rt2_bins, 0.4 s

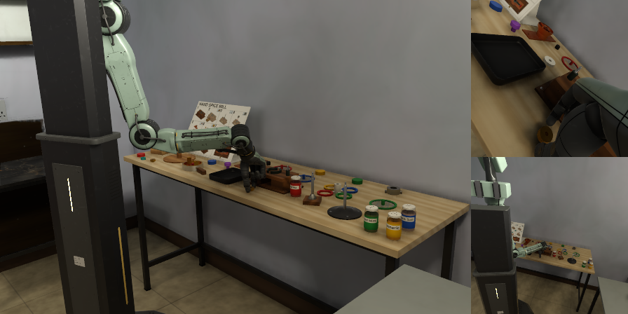R 403 -355 840, 0 0 -100, 100 0 0, 19, tips 20 29 149, 20 83 150, 8 52 90, -14 49 80. Base. Camera -1096 -1062 1391, 86 44 -25, 45 -89 -3

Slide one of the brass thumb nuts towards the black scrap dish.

0 128 128 128 128 128 128 228 128 133 128 129 124 128 128 128 128 128 128 128 128 128 128
